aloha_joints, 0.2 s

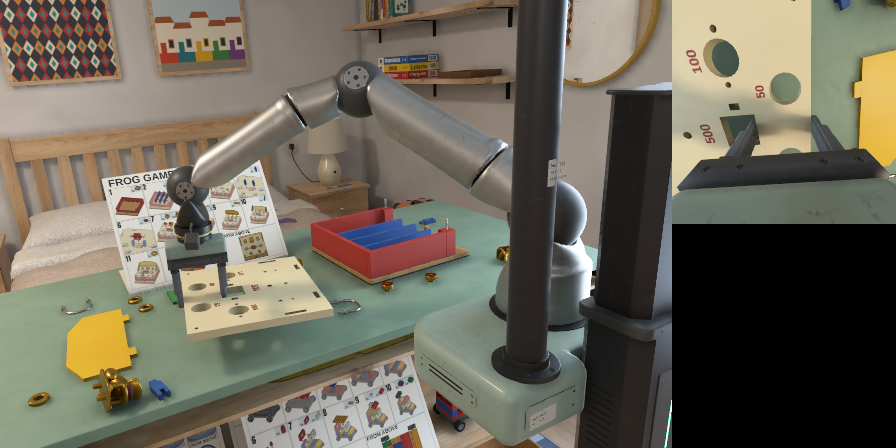R joints -27 53 37 78 -33 59 -101, 454 470 80, 1 2 -100, 16 99 2, 72. Torso joints 502. Base. Camera -510 645 502, 86 -43 -29, -46 -88 -7
[-0.470, 0.928, 0.640, 1.356, -0.581, 1.025, -1.771, 0.65, 0.502, 0.000, 0.000, 0.000]

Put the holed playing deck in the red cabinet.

[-0.413, 0.834, 0.629, 1.413, -0.527, 1.066, -1.687, 0.54, 0.502, 0.000, 0.000, 0.000]
